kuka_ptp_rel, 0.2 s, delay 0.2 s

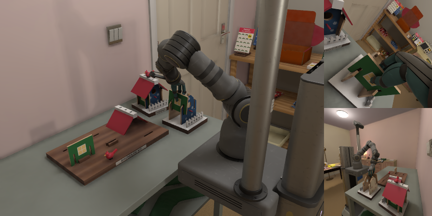R joints -50 44 -71 113 11 39 69, 446 -156 135, 3 3 -100, 4 -100 -3, 1, tips 11 33 105, 17 47 105, 2 46 103. Torso joints 574. Base. Camera -310 777 688, 60 -66 -45, -75 -66 -3

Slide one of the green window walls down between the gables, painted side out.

PTP_REL {A1 0.99, A2 1.88, A3 1.25, A4 -1.26, A5 0.09, A6 0.65, A7 0.34}
GRIP(0.1)
